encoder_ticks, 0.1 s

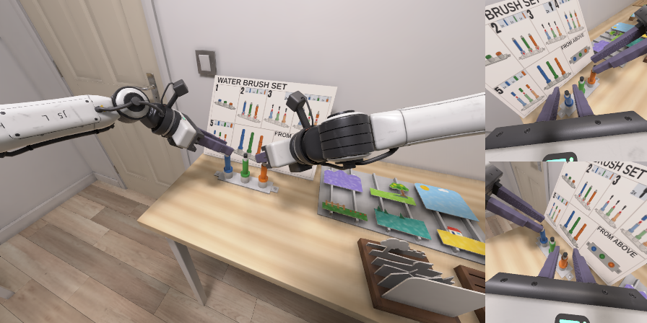R joints 125 51 -123 130 -129 56 84, 533 -166 974, 75 15 -64, 20 -98 0, 34. L joints 102 24 -103 78 -54 38 -32, 602 -59 975, 25 -73 -64, -95 -33 0, 33. Torso joints 287. Base. Head -12 38. Camera 155 -18 1269, 77 -16 -62, -21 -98 0
3474,2626,646,3531,582,2687,3005,34,3204,2325,876,2932,1439,2484,1681,33,287,0,0,2048,1912,2480

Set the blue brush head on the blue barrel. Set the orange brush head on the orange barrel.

3491,2602,668,3515,628,2699,2996,38,3237,2358,863,2970,1432,2496,1714,38,287,0,0,2048,1912,2480
